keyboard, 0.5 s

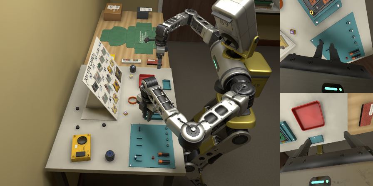R 146 818 1214, 0 100 0, 2 0 100, 110. L 67 854 780, 0 100 0, 68 0 -73, 22. Base. Camera 942, 3 67 74, 100 -4 0

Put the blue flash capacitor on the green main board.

L> a33 f6 s114 q29
